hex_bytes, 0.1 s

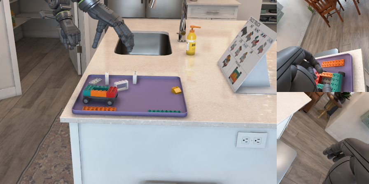R -68 249 893, 0 100 0, 99 0 -15, 81, tips 13 -10 103, 18 89 104, 3 90 105, -11 90 102, -24 88 86. L -273 380 1304, 1 100 0, -56 0 83, 13, tips 15 -21 91, 14 -58 92, 6 -37 62, -8 -34 56, -18 -33 50. Base. Camera 588, 0 40 92, 100 -1 0

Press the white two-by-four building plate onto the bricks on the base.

800800800800800800000800800800800800800800800800800800800800800800800800800800800800D50800800800800800800800800800800800800800800800800800800
